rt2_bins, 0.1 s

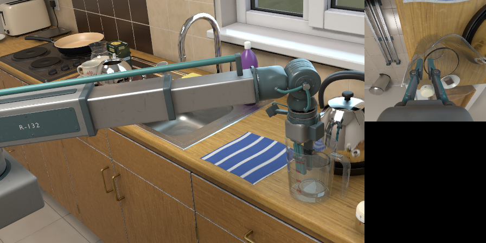R 644 -517 995, 6 -1 -100, 100 -2 6, 11. Camera -141 -1079 1615, 55 71 -45, 75 -65 -10

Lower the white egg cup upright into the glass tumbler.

0 128 128 142 128 128 128 226
